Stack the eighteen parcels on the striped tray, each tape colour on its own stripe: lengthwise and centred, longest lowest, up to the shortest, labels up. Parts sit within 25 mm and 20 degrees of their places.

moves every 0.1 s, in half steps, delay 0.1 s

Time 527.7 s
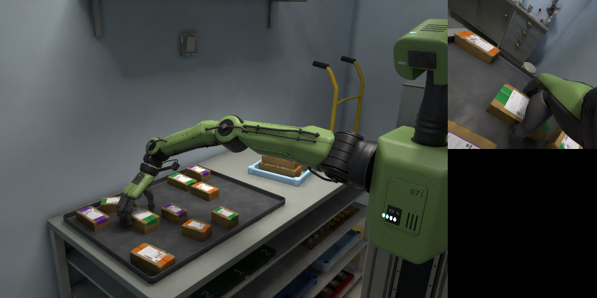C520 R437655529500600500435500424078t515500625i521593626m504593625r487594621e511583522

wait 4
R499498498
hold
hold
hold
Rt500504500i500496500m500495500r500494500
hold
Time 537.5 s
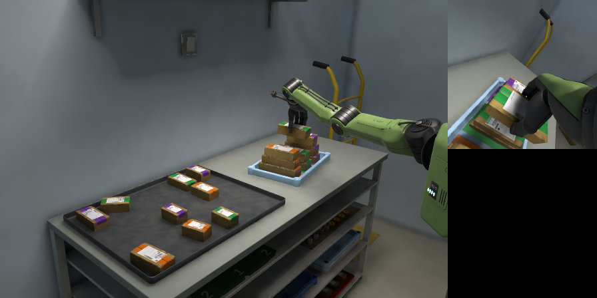C520 R580619662498600503552498586057t516507625i521579625m504579625r488579622e611588580

hold
hold
hold
R496520500499500498500
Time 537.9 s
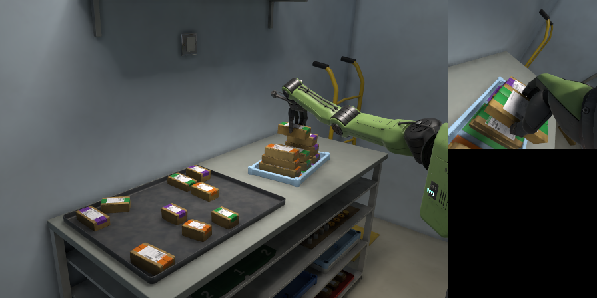C520 R581619662498600503552498585057t516507625i521579625m504579625r488579622e611588580

R497542502
R495556503498500497500
R497554502
R497548499499500498500
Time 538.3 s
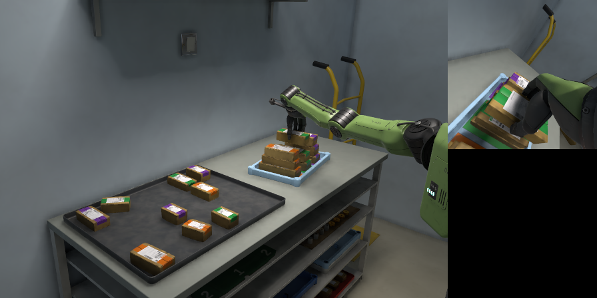C520 R580627663500600503552498585057t516507625i521579625m504579625r488579622e609590579

R499538498
R500528500
R500518500
R500508500
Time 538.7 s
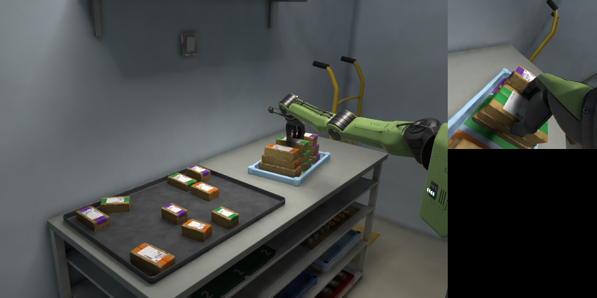C520 R580636663500600502552498585057t516507625i521579625m504579625r488579622e608592578

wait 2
Rt500508500i500495500m500497500r500499500
R500500500t501500500i500499500m500499500r500499500
R500498500t500498500i500501500m500501500r500502500
R499496498t500498500i500503500m500503500r500503500
R499484498t500497500i500504500m500504500r500505500
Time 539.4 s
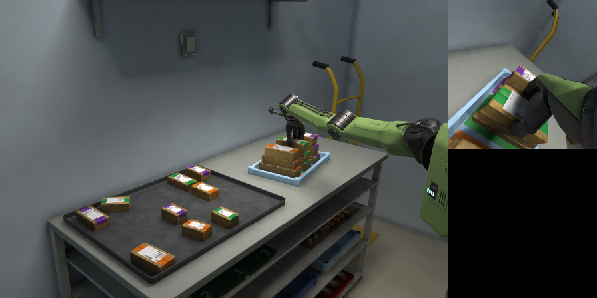C520 R580636663500600502552498585060t516505624i521580626m504580626r488580622e608592578

R501470497t500493500i500511500m500511500r500511500
R501452497501502502500t499494500i500510500m500511500r500511500
R499442494502506503500t499499500
R494452481503516505500
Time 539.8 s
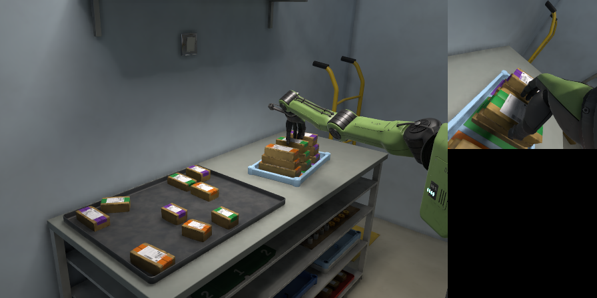C520 R580630663500600502552498585076t516499625i521590626m504590626r488590622e609591578

R489470467504526507500
R485484460502530508500
R487492459501532506500
R490496462501530506500
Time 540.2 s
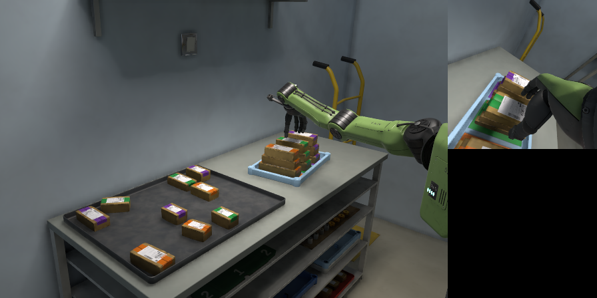C520 R578623657496600505565499576077t515501625i521592626m504593626r488593622e609591578

R490498466503526505500
R493498472502520503500
R494498476502516503500
R496498481501512502500
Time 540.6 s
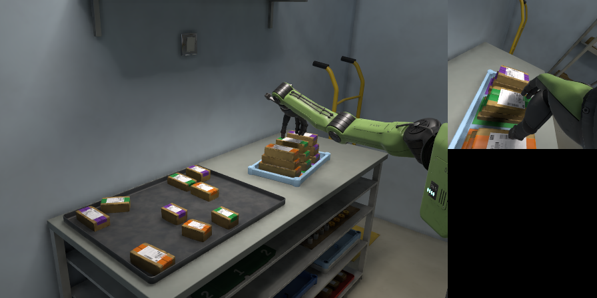C520 R575622650493599508579500562077t515501625i521592626m504593626r488593622e608593577

R497500486501508502500
hold
R499500498498502501500
hold
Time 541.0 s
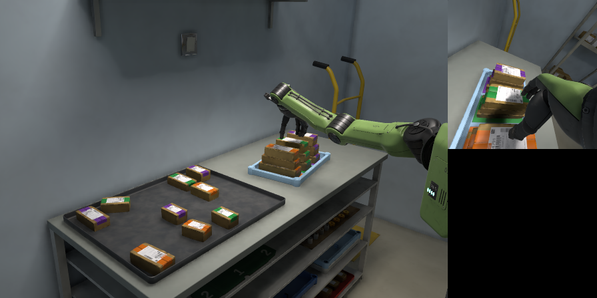C520 R574622648493599510583501556077t515501625i521592626m504593626r488593622e607594577

R502498499500500500500
hold
B501500501
B507500504
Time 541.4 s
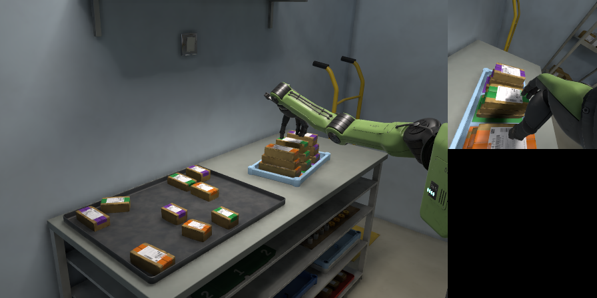C520 R575622647492599509583501556077t515501625i521592626m504593626r488593622e607594577

B518500510
B531500514
B542500517
B552500522
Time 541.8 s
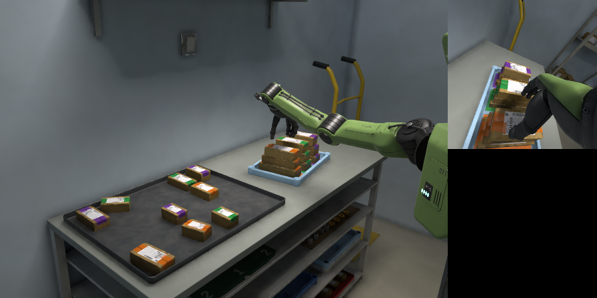C520 R564622644492599509581502559077t515501625i521592626m504593626r488593622e595594574

R496500497 B559501528
B564501532
B565501533
B564501533
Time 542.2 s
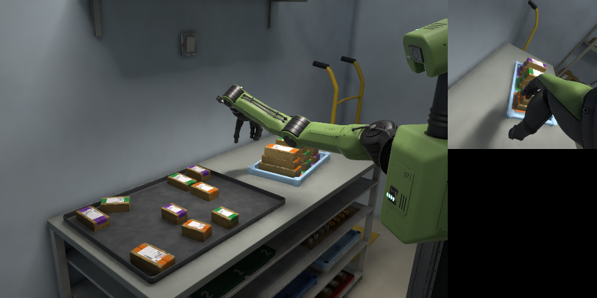C520 R519622630491599508575501567077t515501625i521592626m504593626r488593622e561594564

B560501533
B554500530
B544500525
B534500520
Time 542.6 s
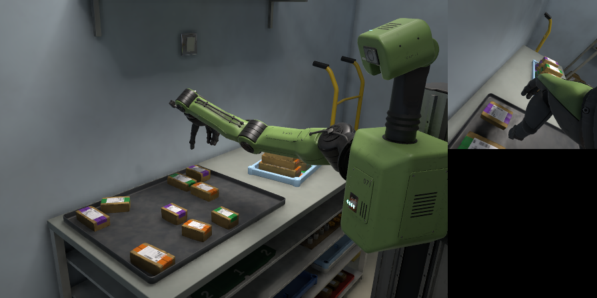C520 R478622611491599507568501573077t515501625i521592626m504593626r488593622e526594550

R505498502 B521499514
R506498503 B509499505
hold
hold
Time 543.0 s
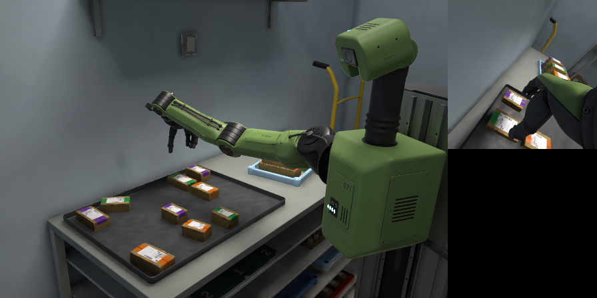C520 R462622603491599507565501576077t515501625i521592626m504593626r488593622e513594544

hold
hold
hold
hold
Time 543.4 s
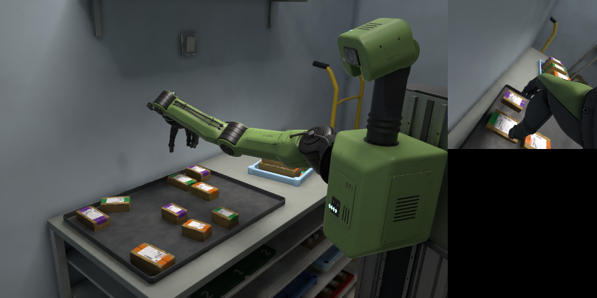C520 R462622603490599507565501576077t515501625i521592626m504593626r488593622e513594544

hold
R498526501499500498500t500502500r500498500 B500500500
R498554501498502497500t500507500i500497500m500498499
R497576502499502494500t500502500i500499500m500500499
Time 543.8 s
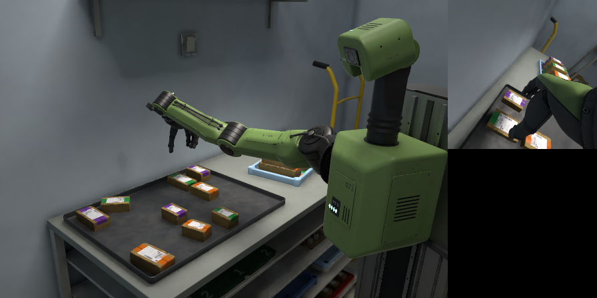C520 R462622603490599507565501576077t515501625i521592626m504593626r488593622e512595544

R497586502t500507500i500496500m500497499
R498586501498500497500t500498500i500499500m500498500
R500576500499500498500
R502566499i500501500
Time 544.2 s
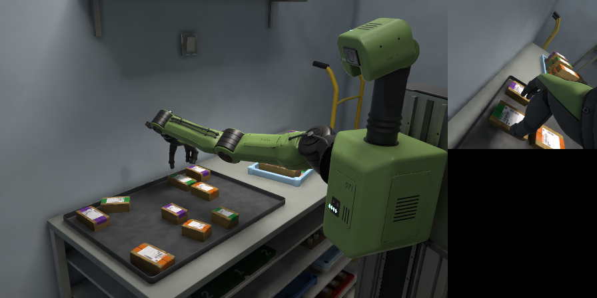C520 R462641604494600505566500575068t515507625i521589626m504591625r488591622e510599540

R500556500
R500546500
R500538500501500502500
R502528499
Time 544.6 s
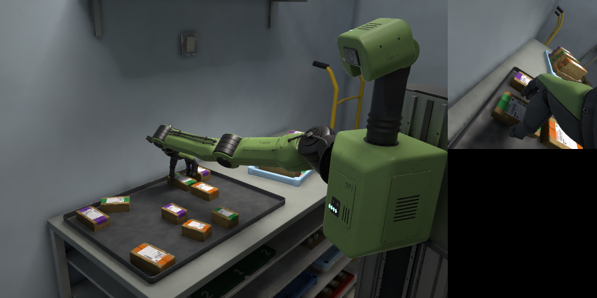C520 R462653604494600506566500575072t515503625i521590626m504590625r488591622e509602538

R502518499
R500508500
hold
hold
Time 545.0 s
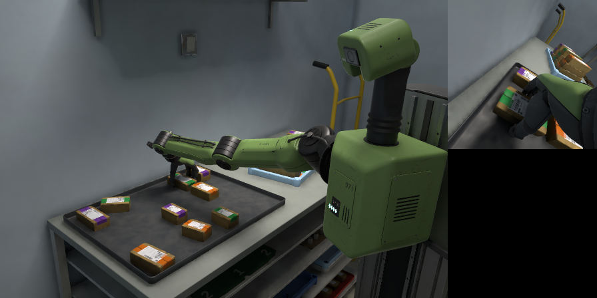C520 R462658604494600506566500575072t515503625i521590626m504590625r488591622e509603537

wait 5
Rt500504500i500496500m500495501r500495500
hold
Rt500504500i500496500m500495500
Rt500504500i500496500m500495500r499495500
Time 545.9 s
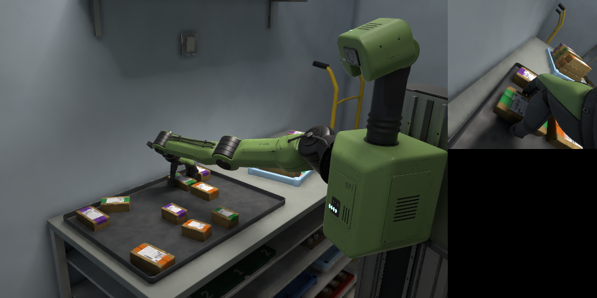C520 R462658604494600506566500575065t515506625i521587626m504586626r488587622e509603537

Rt500504500i500496500m500495500
Rt500504500i500496500m500495500r500495500
Rt500504500i500496500m500494500r500495500
Rt500499500i500495500m500500499r500495500
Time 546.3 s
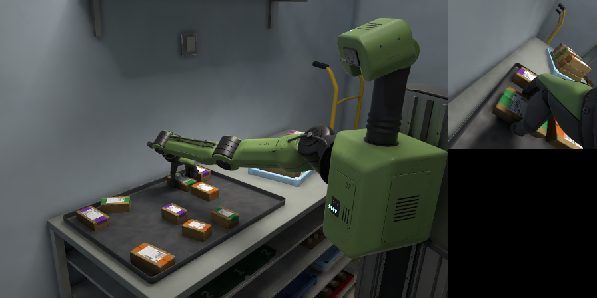C520 R462658604494600506566500575058t515509625i521583626m504582626r487583622e509603537

Ri500495500r500495500
Rt500502500i500499500m500498500r500495500
Rt500511500i500498500m500496500r500499500
Rt500518498i500495499m500494499r500499500
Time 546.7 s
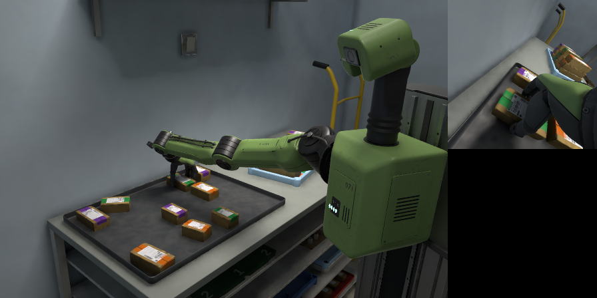C520 R462658604494600506566500575057t515508625i521579626m504580625r487578622e509603537

R500490500t500519498i500493499
R500474500t500518498i500491499m500494499
R497448504499496498500m500493499r501497499
R494424510499488498500
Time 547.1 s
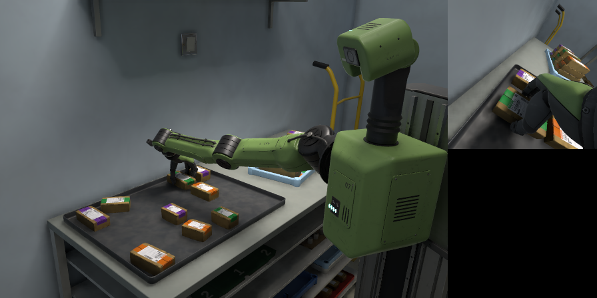C520 R462655604494600506566500576053t516511624i521580625m504579625r487579622e509603538

R492412518499478498500
R487410526499468498500
R486418528499464498500
R485426527500464500500
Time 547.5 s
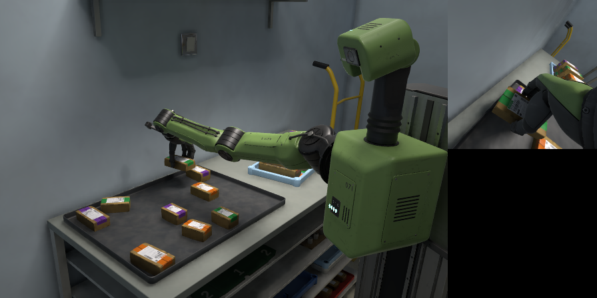C520 R460637608494600504551500586053t516511624i521579625m504579625r488578622e511598542

R486436524501468502500
R487448518501474502500
R492460514503480501500
R493472508503486501500
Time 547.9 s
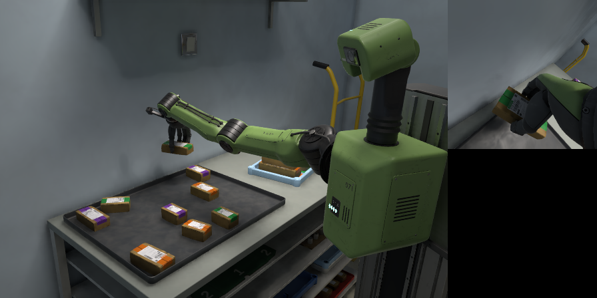C520 R457624613493600503531499595053t516511624i521579625m504579625r488578622e512592544

R496482505501492502500
hold
hold
R500500500t498517498r500498500
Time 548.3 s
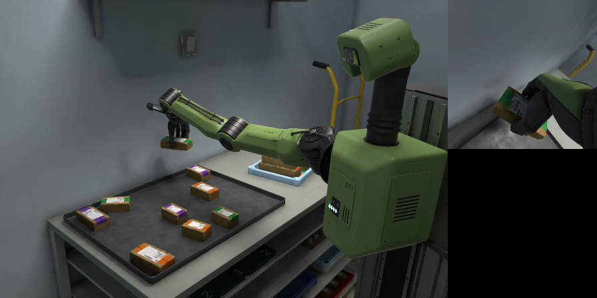C520 R457621614493600503526499597053t516511624i521579625m504579625r488578622e513590545

hold
B497500498
B489500492
B476500484
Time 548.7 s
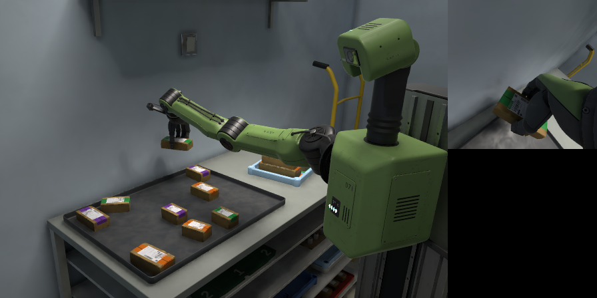C520 R457621614493600503526499597053t515511624i521579625m504579625r488579622e513590545

B463501475
R509496504 B452501468
R509496504 B445502463
R503496501 B439502460
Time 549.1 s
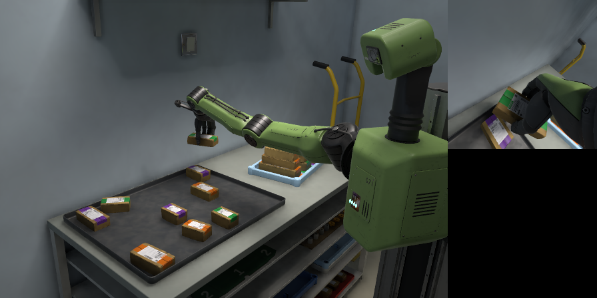C520 R481622627493600504532499595053t515511624i521579625m504579625r488579622e533590555

B435503458
B434503458
B437503459
Rt500517498m501493499 B442502464
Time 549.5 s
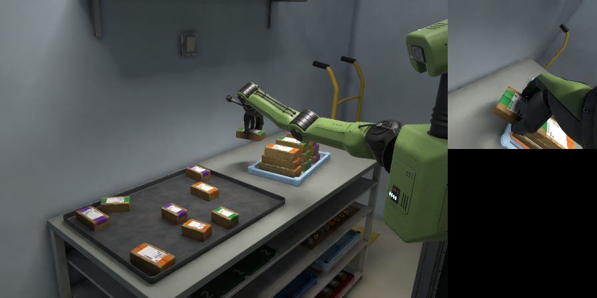C520 R538621651493600505545499589053t515511624i521579625m504579625r488579622e573590569

B449502469
B459501474
B470501480
R494500497 B482501489
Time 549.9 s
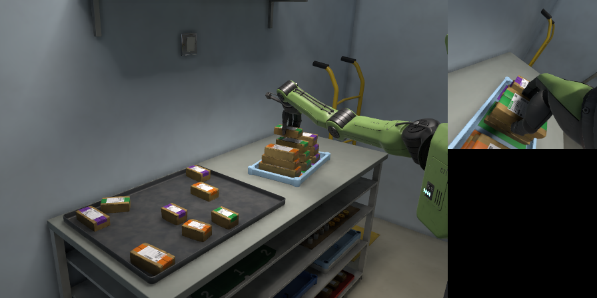C520 R576621661493600505553499585053t515511624i521579626m504579626r488579622e607590577

R493502495501500497500
hold
R495500498
hold
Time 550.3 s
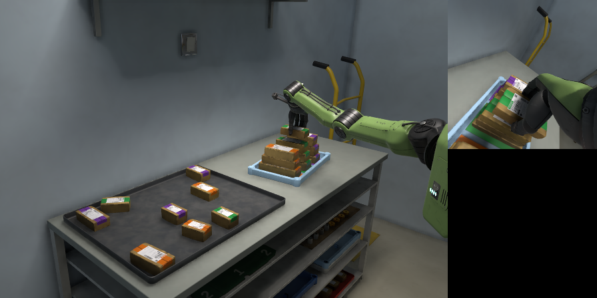C520 R581621661494600506554498584053t515511624i521579626m504579626r488579622e613590579

Rt501517498
hold
hold
R496512505501498502500
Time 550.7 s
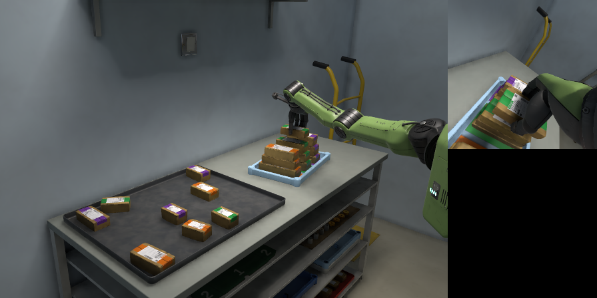C520 R581621662494600506554498584053t516511624i521579626m504579626r488579622e613590579

R493524508
R492530507501498502500
R495528503
R498522501
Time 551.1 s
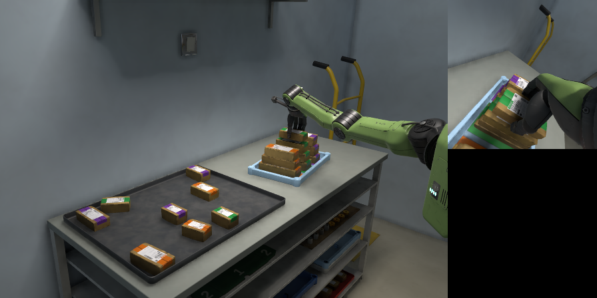C520 R580626663493600506553498585053t516511624i521579626m504579626r488579622e612591578

R500514500
R502508499
hold
R499504498499500498500
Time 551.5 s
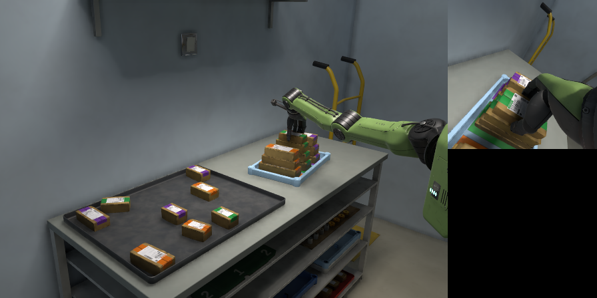C520 R580629663493600506553498585053t516511624i521579626m504579626r488579622e612592578

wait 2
R500502500t500512499i500493499m500495499
R500500500t500504500i500498500m500498500r500499500
Rt500499500i500501500m500501500r500501500
R500496500500500500500t500498500i500502500m500502500r500503500
R500484500t500497500i500503500m500504500r500504500
R500470500501500502500t500496500i500504500m500504500r500505500
R500452496503498501500t499493500i500509500m500509500r500510500
